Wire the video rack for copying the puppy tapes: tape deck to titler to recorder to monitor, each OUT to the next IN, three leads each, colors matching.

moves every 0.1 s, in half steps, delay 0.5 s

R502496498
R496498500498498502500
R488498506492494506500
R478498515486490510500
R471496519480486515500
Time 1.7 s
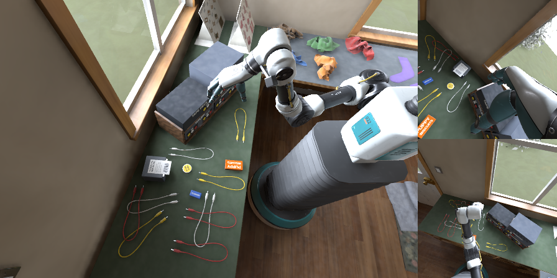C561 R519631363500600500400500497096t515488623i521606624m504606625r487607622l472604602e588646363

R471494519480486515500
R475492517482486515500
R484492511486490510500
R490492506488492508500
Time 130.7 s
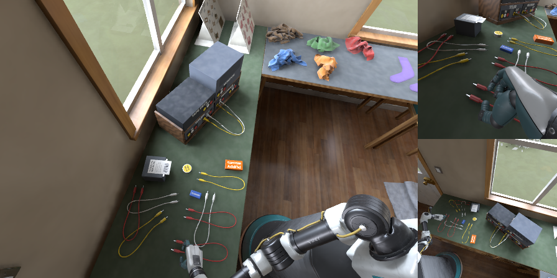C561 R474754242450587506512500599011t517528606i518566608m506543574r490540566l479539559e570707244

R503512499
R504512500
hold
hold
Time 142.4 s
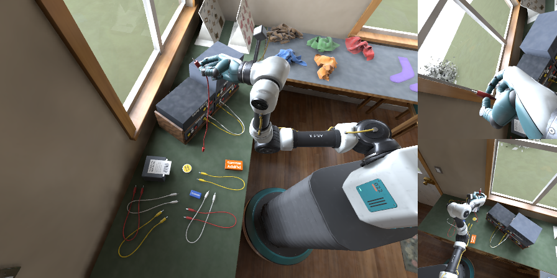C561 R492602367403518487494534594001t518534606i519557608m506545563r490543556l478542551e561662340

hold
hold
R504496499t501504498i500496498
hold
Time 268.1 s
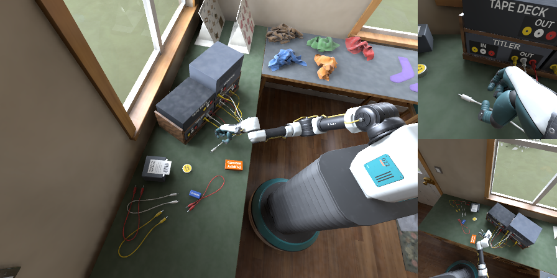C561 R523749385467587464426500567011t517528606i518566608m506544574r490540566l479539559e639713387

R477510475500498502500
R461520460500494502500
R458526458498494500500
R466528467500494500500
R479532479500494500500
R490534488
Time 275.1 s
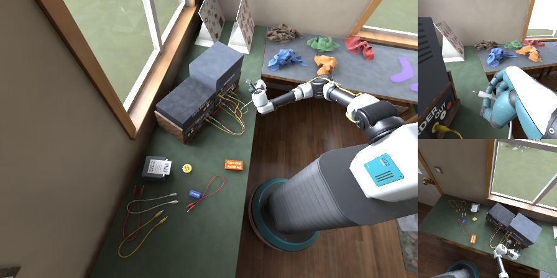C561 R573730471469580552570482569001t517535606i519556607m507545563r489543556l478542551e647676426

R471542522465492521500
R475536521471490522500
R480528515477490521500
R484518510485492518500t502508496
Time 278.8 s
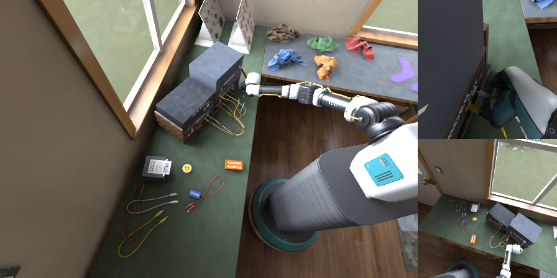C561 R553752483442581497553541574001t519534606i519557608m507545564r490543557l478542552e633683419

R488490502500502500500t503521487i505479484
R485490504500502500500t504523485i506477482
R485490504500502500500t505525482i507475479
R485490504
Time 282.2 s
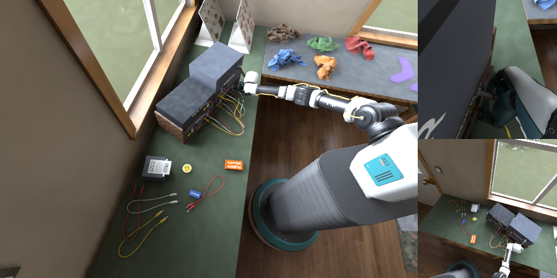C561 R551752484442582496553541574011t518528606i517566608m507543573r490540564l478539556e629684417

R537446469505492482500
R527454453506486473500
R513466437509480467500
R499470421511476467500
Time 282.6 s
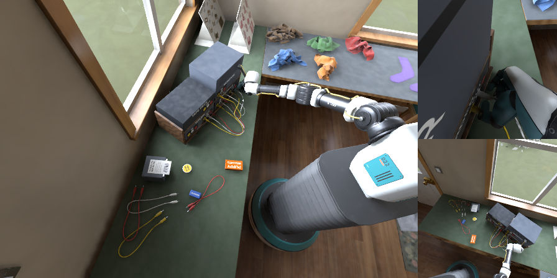C561 R552750484442582496553541574011t518528606i517566608m507543574r490540566l479539558e631682419

R489474408514472474500
R483478393514470484500
R481484382511466494500
R479490378508466501500
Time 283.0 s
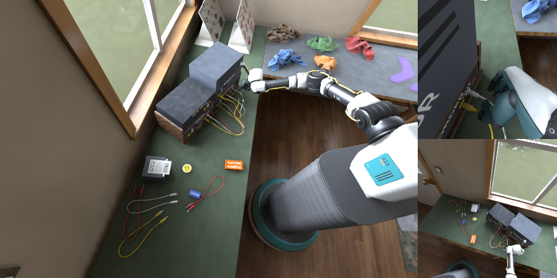C561 R558742480451587497553533578011t518528606i517566608m507543574r490540566l478539560e640668428

R477496378505464507500
R475498377503464510500
R473498381500464514500
R468494384500462514500
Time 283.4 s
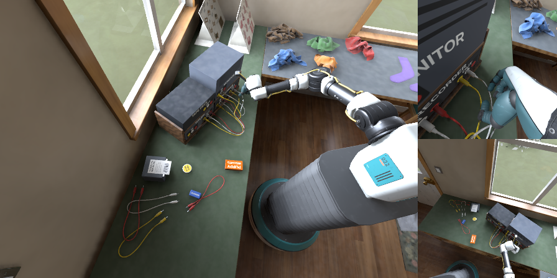C561 R557738463468595498543517589011t518528606i517566608m507543574r490540566l478539560e641668428

R462492387502460514500
R453490390504460515500
R447490391506460515500
R443492393510460516500
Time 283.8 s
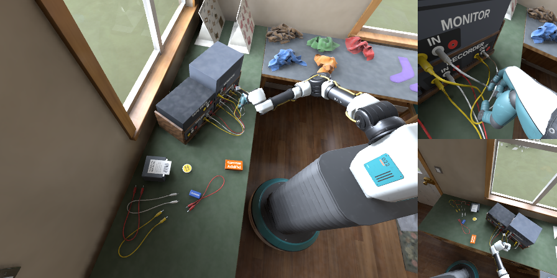C561 R553737440466594494521513597011t518528606i517566608m507543574r490540566l478539560e644675426

R440496394512462514500
R438502396514462512500
R438508396514462512500
R440516396516462512500
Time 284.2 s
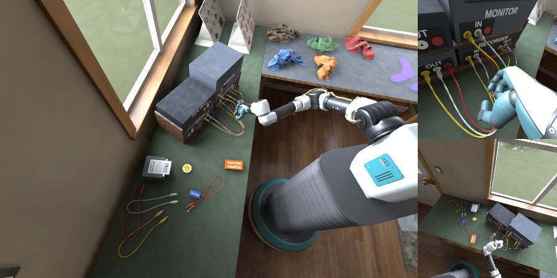C561 R546736419460591486495513599011t518528606i517566608m507543574r490540566l478539560e646693415

R449522404517464510500
R460526415515468510500
R471526433511474508500
R481524451507482507500
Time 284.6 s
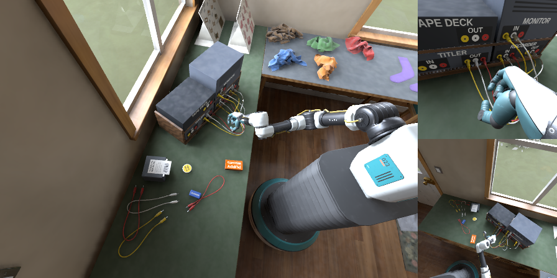C561 R534735399456588482469504595011t518528606i517566608m507543574r490540566l478539560e642710393

R490514470503490505500
R496506485502496502500
hold
hold
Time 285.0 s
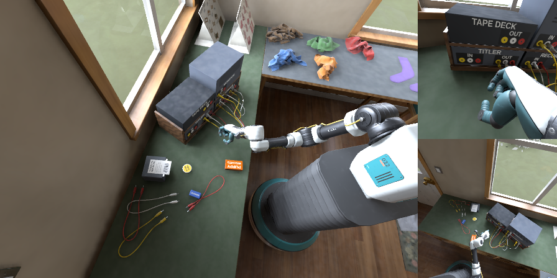C561 R524739380455587480447492585011t518528606i517566608m507543574r490540566l478539560e637718373

R502496498
B500500501
B502503510
B506509526
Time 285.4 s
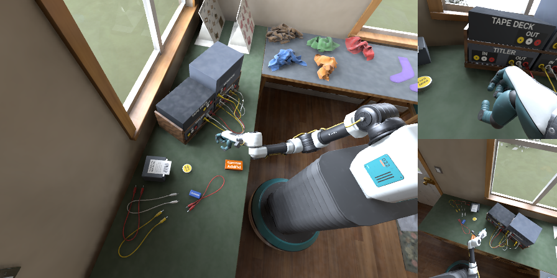C561 R521743373454587480441487579011t518528606i517566608m507543574r490540566l478539560e637719367

B509516544
B511521555
B512521556
B510518548
B506511530
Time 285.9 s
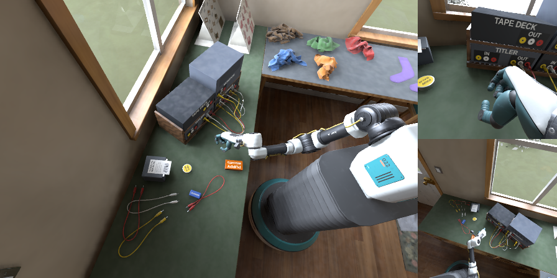C561 R520743370455586479439487578011t518528606i517566608m507543574r490540566l478539560e637719366

hold
hold
hold
hold
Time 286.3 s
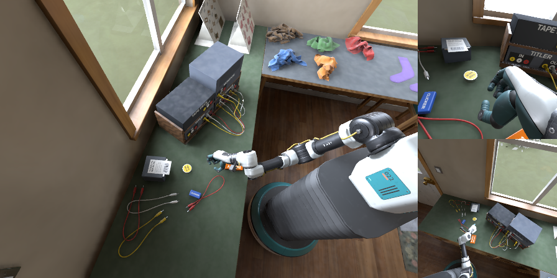C561 R509743337458587473428487568011t518528606i517566608m507543574r490540566l478539560e627719352

hold
hold
hold
hold
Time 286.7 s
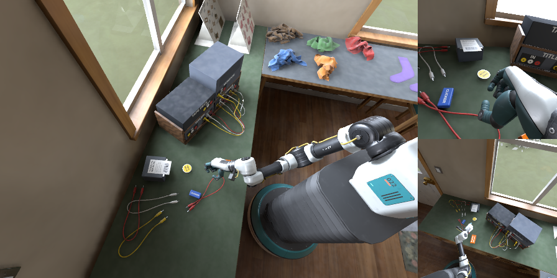C561 R508743331459587471426487566011t518528606i517566608m507543574r490540566l478539560e623719348

hold
R491486484498500499500
R480476467499500497500
R465470445497498497500
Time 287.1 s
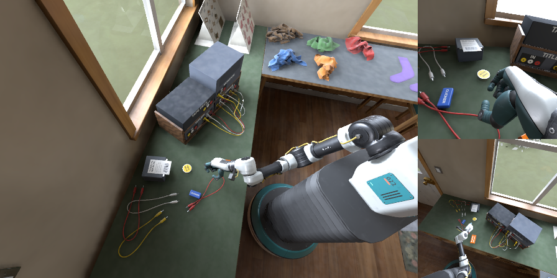C561 R508743330459587471426487566011t518528606i517566608m507543574r490540566l478539560e623719347

R458474432495496496500
R452482419491496495500
R453492417490496492500
R456504416491494490500
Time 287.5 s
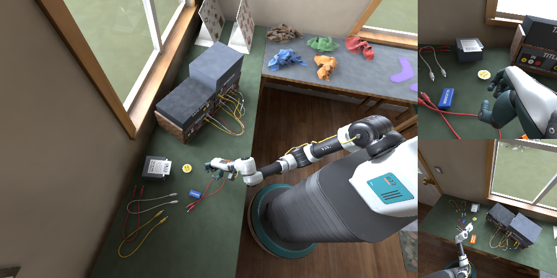C561 R507742329459586470426488566011t518528606i517566608m507543574r490540566l478539560e623719347

R464516423493494491500
R477534445496496494500
R491546471496498499500
R500546494
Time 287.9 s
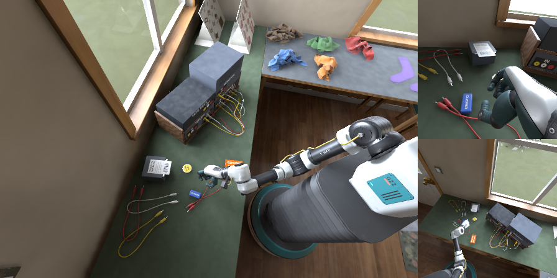C561 R499738316463587466424493565011t518528606i517566608m507543574r490540566l478539560e614717335

R503534499
R504516501
R504506499
hold
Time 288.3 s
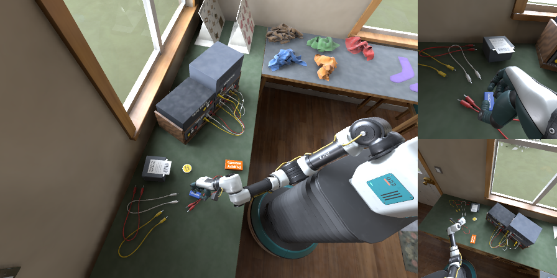C561 R492743303469587462422500562011t518528606i517566608m507543574r490540566l478539560e605711324

hold
hold
hold
R502496501
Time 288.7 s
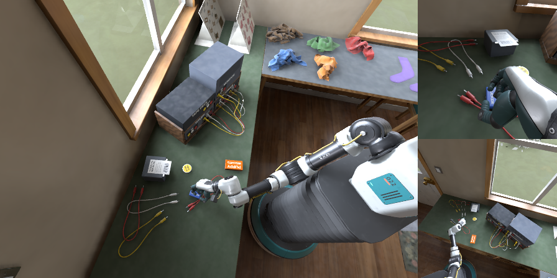C561 R492750303469586460422500562011t518528606i517566608m507543574r490540566l478539560e606712324

hold
hold
R502496501
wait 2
Rt500499501i500501502
Rt500493509i498509511
Rt500479517i497524517
Rt498467516i498532513
Rt500468508i500525505
Rt498481501i501516499
Rt499492498
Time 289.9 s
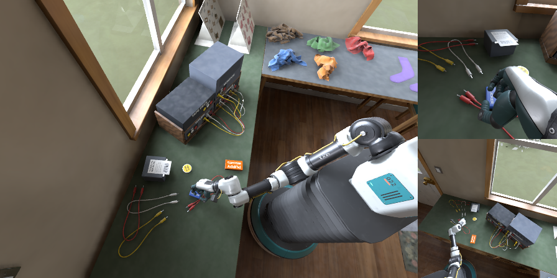C561 R492750303469586460422500562011t518528606i517566608m507543574r490540566l478539560e606712324

Rt498497499
hold
R501496496503498499500t500514501i500488501
R497498490t500513501
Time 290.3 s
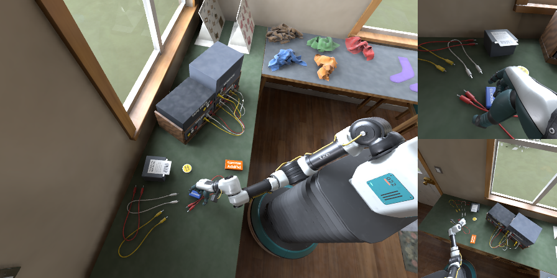C561 R492750303469586460422500562060t517496625i515599625m507543574r490540566l478539560e606712324

R494500487503498499500t500513500i500487500
R493500485501498498500t500511500i500489500
R493500485501498498500t500513500i500488500
R495500485503498499500t500514500i500487500
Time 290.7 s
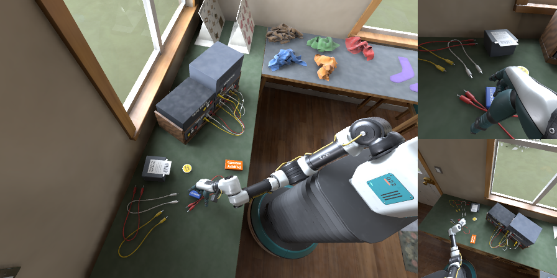C561 R492750303469586461422500562070t515488623i515604624m507543574r490540566l478539560e606712324

R494502487503498499500t500511500i500488500
R494498487503496499500t500510500i500488500
R492498487t500509500i500489500
R495500485503498499500t500509500i500495500
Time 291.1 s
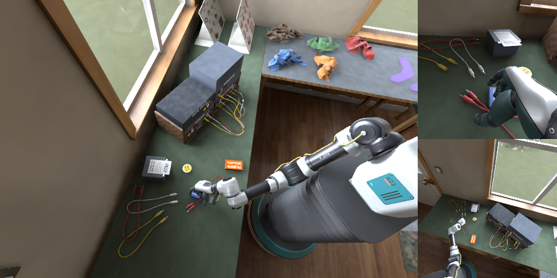C561 R491750301470587461421500561043t515506624i515586625m507543574r490540566l478539560e604710322

R493500485503498499500t500503499i500495499
R493500485t502519494i503479493m500500498r500500498l500500498
R492500487503498499500t500505499i500494499m499500500r500500499l501500500
R494500487503498499500t501516495i502486495m500500498r500500498l501500498
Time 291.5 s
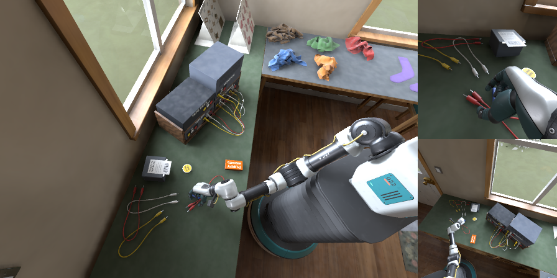C561 R489751298472588462419500559019t515522624i515569626m507543574r490540566l478539560e601708320

R494500487503496499500t499492503i498512504m500500501r500500501l500500501
R495500485l500500501
R493500485
R495502485503498499500
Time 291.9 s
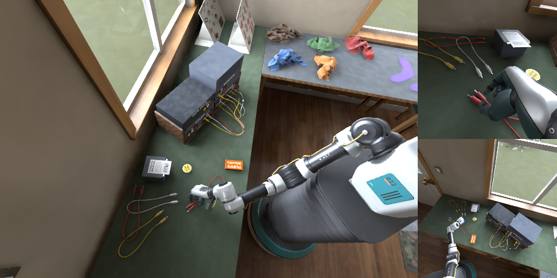C561 R487752296473589463419500558000t516534622i517555622m507543573r490540565l478539559e599707318

R495500485i500501500
R493498485503496499500
R494500487
R492500487503498499500
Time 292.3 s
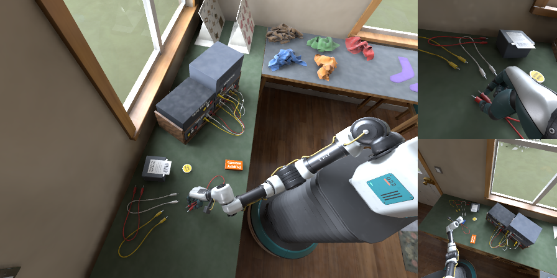C561 R485753293475590463418500557009t515529624i515564626m506543574r490540566l479539560e596704316

R495504490503498499500
R498510493
R503516499
R504518501
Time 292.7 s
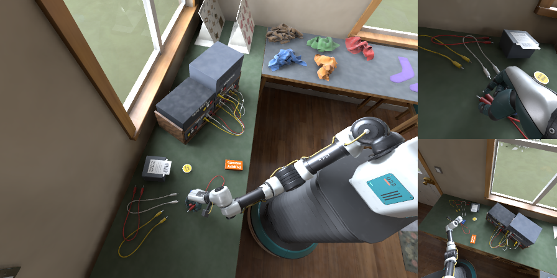C561 R484754291476590464417500555011t515528624i515565626m506543574r490540566l479539560e595702314

R502514501
R502512501
R503510499
R503508499
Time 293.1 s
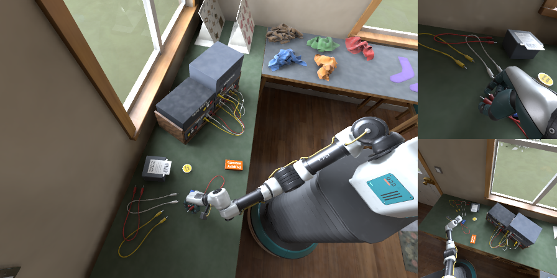C561 R483756289477591465416500554011t515528624i515565626m506543574r490540566l479539560e592699313

R503504499
hold
hold
Rt499505500i500494500
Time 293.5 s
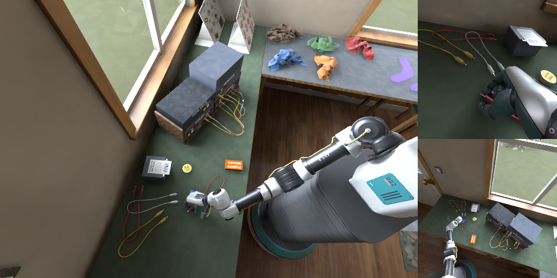C561 R483759289477591465416500554011t515528624i515565626m506543574r490540566l479539560e591698313

hold
Ri501494500
Rt500506500i501494500
Ri501494500
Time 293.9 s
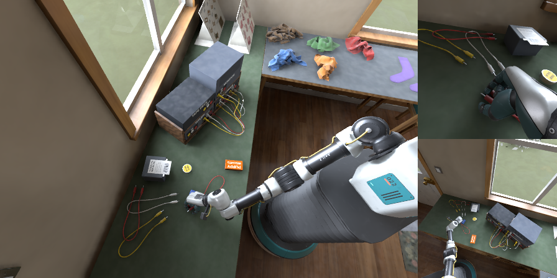C561 R483760289477591465416500554011t515528624i515565626m506543574r490540566l479539560e590698312

Rt499506500i500494500
Rt499503499i500498499
Rt499507497i501493497m500500499r500500499l500500499
Rt500512496i502489496m500500497r500500497l500500497
